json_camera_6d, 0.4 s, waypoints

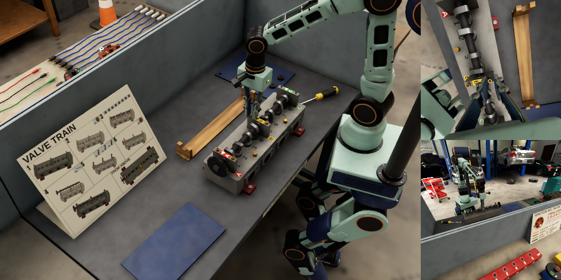R 141 -97 1447, 1 70 71, -82 -40 41, 16. Base. Camera 1140, 0 -70 -72
{"arm": {"position": [0.141, -0.097, 1.447], "rotation": [-0.572, 0.588, -0.572, -0.821, -0.403, 0.406], "gripper": 0.016}, "base": [0.000, 0.000, 0.000]}

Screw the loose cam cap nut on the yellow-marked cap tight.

{"arm": {"position": [0.141, -0.097, 1.447], "rotation": [-0.117, 0.710, -0.695, -0.993, -0.079, 0.087], "gripper": 0.016}, "base": [0.000, 0.000, 0.000]}
